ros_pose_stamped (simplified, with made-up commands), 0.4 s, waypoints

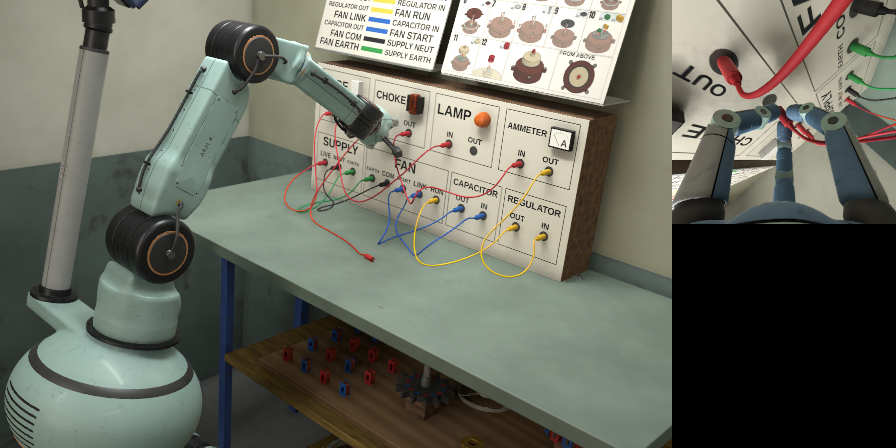R 675 123 227, 80 52 -30, -59 73 -34, 9, tips 0 -13 145, 9 6 146, -11 7 145. Base. Camera -693 -1108 630, 67 66 -34, 72 -69 7
pose: {position: {x: 0.6751, y: 0.1226, z: 0.2274}, orientation: {x: -0.363, y: 0.719, z: 0.061, w: 0.590}}
gripper: {position: 0.0086}
thumb: {thumb_x: 0.0000, thumb_y: -0.0132, thumb_z: 0.1446}
index: {index_x: 0.0093, index_y: 0.0061, index_z: 0.1459}
middle: {middle_x: -0.0107, middle_y: 0.0068, middle_z: 0.1454}
base: {forward: 0.0000, left: 0.0000, turn_left: 0.000}

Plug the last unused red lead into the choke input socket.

pose: {position: {x: 0.6809, y: 0.1222, z: 0.2293}, orientation: {x: -0.369, y: 0.711, z: 0.063, w: 0.596}}
gripper: {position: 0.0047}
thumb: {thumb_x: 0.0000, thumb_y: -0.0112, thumb_z: 0.1433}
index: {index_x: -0.0107, index_y: 0.0010, index_z: 0.1345}
middle: {middle_x: 0.0083, middle_y: 0.0021, middle_z: 0.1348}
base: {forward: 0.0003, left: 0.0000, turn_left: 0.000}
